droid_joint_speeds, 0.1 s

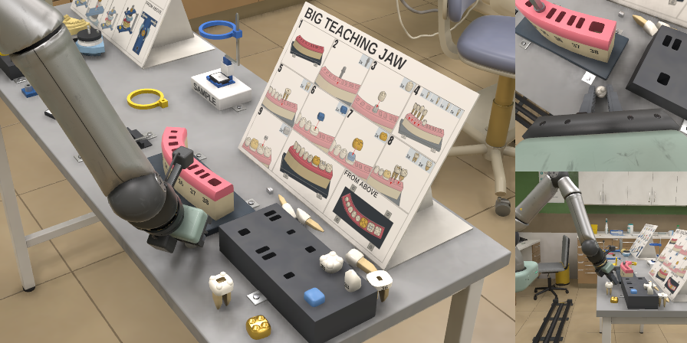R joints -2 37 -19 122 102 38 42, 563 -32 19, 51 34 -79, 55 -84 0, 20. Torso joints 535. Camera 112 -910 809, 46 69 -56, 83 -55 0

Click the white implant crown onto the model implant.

[-0.01, -0.08, -0.01, 0.01, -0.09, -0.02, 0.09, 0.92, 0.001]
